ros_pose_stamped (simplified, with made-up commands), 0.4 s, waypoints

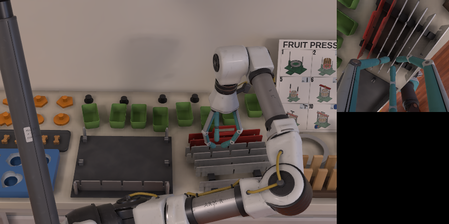R 339 -523 943, -1 1 -100, -97 24 1, 18, tips 0 -16 199, 13 8 199, -13 8 199. Base. Camera -563 -7 1980, 69 -27 -67, -34 -94 3
pose: {position: {x: 0.3391, y: -0.5232, z: 0.9425}, orientation: {x: 0.618, y: -0.786, z: -0.007, w: 0.000}}
gripper: {position: 0.0183}
thumb: {thumb_x: 0.0000, thumb_y: -0.0156, thumb_z: 0.1993}
index: {index_x: 0.0135, index_y: 0.0077, index_z: 0.1992}
middle: {middle_x: -0.0134, middle_y: 0.0077, middle_z: 0.1991}
base: {forward: 0.0000, left: 0.0000, turn_left: 0.000}

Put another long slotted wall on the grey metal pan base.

pose: {position: {x: 0.3397, y: -0.5723, z: 0.9281}, orientation: {x: 0.622, y: -0.783, z: 0.000, w: 0.002}}
gripper: {position: 0.0187}
thumb: {thumb_x: 0.0000, thumb_y: -0.0159, thumb_z: 0.1993}
index: {index_x: 0.0133, index_y: 0.0085, index_z: 0.1992}
middle: {middle_x: -0.0132, middle_y: 0.0075, middle_z: 0.1990}
